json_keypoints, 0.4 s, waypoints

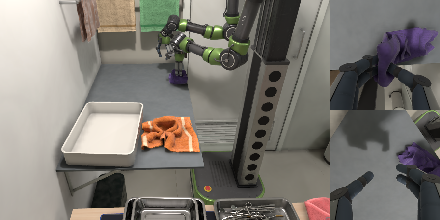R 428 -312 126, 0 0 -100, -77 64 0, 44, tips 0 -31 146, 12 30 147, -12 30 147. L 341 -149 84, -1 -2 -100, -16 -99 2, 3, tips 0 8 140, 12 -12 144, -12 -12 145. Base. Camera 465 1296 781, -2 -83 -56, -100 3 -1
{"right": {"points": [428.5, -312.4, 245.7, 452.9, -332.5, 125.6, 403.6, -291.7, 125.8], "thumb": [0.0, -31.3, 145.5], "index": [11.5, 29.8, 146.6], "middle": [-11.5, 29.9, 147.0]}, "left": {"points": [342.3, -146.5, 204.0, 339.6, -160.2, 84.3, 343.1, -138.0, 83.8], "thumb": [0.0, 7.8, 140.1], "index": [11.5, -11.8, 144.3], "middle": [-11.5, -11.9, 144.7]}, "base": [0.0, 0.0, 0.000]}

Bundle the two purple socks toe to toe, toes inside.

{"right": {"points": [428.7, -312.8, 245.4, 453.2, -333.0, 125.3, 403.6, -291.9, 125.5], "thumb": [0.0, -31.1, 145.7], "index": [11.5, 29.7, 146.8], "middle": [-11.5, 29.6, 147.2]}, "left": {"points": [351.1, -221.2, 198.0, 350.4, -231.4, 78.0, 351.3, -211.4, 78.0], "thumb": [0.0, -12.1, 129.0], "index": [11.5, 7.8, 135.0], "middle": [-11.5, 8.1, 135.2]}, "base": [0.2, 0.0, 0.000]}
